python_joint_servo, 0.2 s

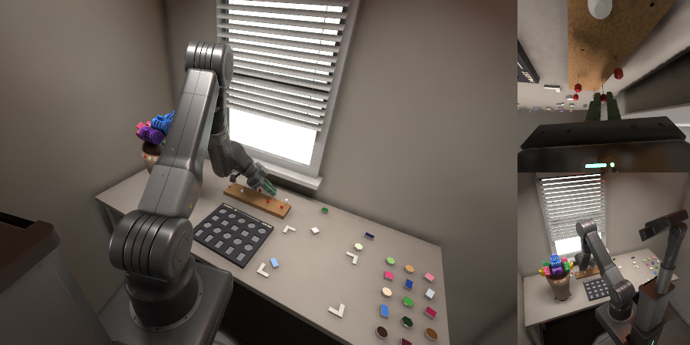R joints -4 57 101 -76 49 -30, 570 -147 64, 12 -72 -68, 99 17 0, 10. Torso joints 433. Base. Camera -204 -259 672, 81 18 -56, 26 -96 6
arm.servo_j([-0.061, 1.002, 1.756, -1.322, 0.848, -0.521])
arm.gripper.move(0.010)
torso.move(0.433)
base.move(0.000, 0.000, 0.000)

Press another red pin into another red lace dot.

arm.servo_j([-0.062, 0.918, 1.807, -1.307, 0.807, -0.506])
arm.gripper.move(0.000)
